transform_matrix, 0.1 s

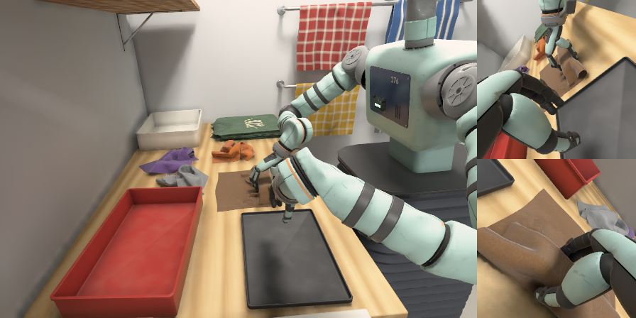R 436 -40 797, 0 1 -100, 100 -1 0, 32, tips 13 20 105, 18 64 105, 3 65 105. L 439 209 885, 3 -17 -98, -16 97 -17, 35, tips 13 -16 105, 18 -63 105, 3 -63 105. Base. Camera 551 714 1258, -4 -90 -43, -100 7 -5
right matrix: 0.014 1.000 0.001 0.436 1.000 -0.014 0.006 -0.040 0.006 0.001 -1.000 0.797; gripper: 0.032; thumb: 0.013 0.020 0.105; index: 0.018 0.064 0.105; middle: 0.003 0.065 0.105
left matrix: -0.986 -0.162 0.027 0.439 -0.164 0.972 -0.171 0.209 0.001 -0.173 -0.985 0.885; gripper: 0.035; thumb: 0.013 -0.016 0.105; index: 0.018 -0.063 0.105; middle: 0.003 -0.063 0.105
base: 0.000 0.000 0.000

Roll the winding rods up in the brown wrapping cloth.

right matrix: 0.010 0.999 -0.035 0.436 1.000 -0.010 0.005 -0.040 0.004 -0.035 -0.999 0.797; gripper: 0.029; thumb: 0.013 0.021 0.105; index: 0.018 0.063 0.105; middle: 0.003 0.064 0.105
left gripper: 0.036; thumb: 0.012 -0.015 0.105; middle: 0.003 -0.064 0.105
